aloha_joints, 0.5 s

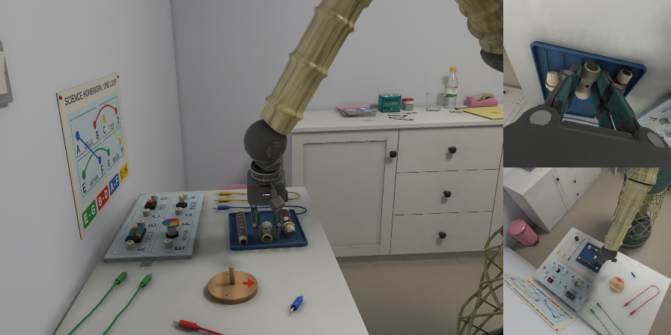R joints 122 -14 -9 96 1 -34 117, 749 -246 36, -11 -26 -96, 93 -38 0, 29. Torso joints 590. Camera 1090 574 465, -34 -89 -30, -93 36 -3
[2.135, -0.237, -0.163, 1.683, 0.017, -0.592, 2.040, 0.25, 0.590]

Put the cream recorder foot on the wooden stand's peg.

[2.191, -0.238, -0.158, 1.708, 0.032, -0.600, 2.038, 0.00, 0.590]
